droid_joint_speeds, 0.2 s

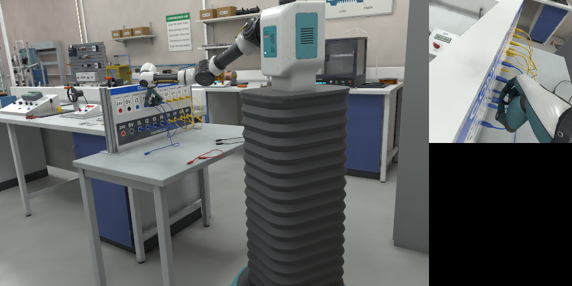R joints 32 52 47 10 -88 131, 347 -776 985, 37 -25 -90, -86 -45 -23, 0, tips 14 35 106, 19 56 108, 7 45 63, -10 43 56, -22 42 51. Torso joints 432. Base. Camera 812 1139 1256, -39 -89 -25, -91 41 -6

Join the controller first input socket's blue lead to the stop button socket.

[0.11, -0.03, -0.15, -0.08, 0.07, -0.06, 1.00, 0.000, 0.011, -0.004, 0.001, -0.010, -0.007, 0.000, 0.000, 0.000, 0.000, 0.000, 0.000, 0.000, 0.000, 0.000, 0.000, 0.000, 0.000, 0.00]
